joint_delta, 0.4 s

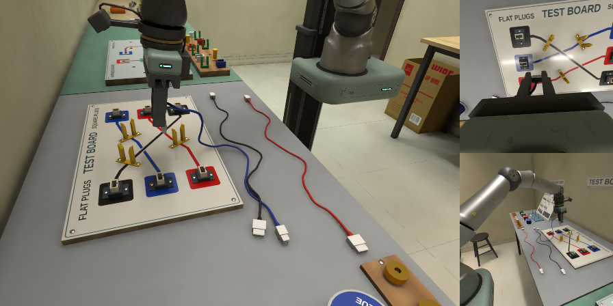R joints 52 53 -20 59 14 63 21, 358 -626 933, 0 -15 -99, -100 0 0, 21. Torso joints 486. Camera 823 -648 1172, -78 27 -57, 30 95 4

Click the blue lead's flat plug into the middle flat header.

R501600509382510518535491
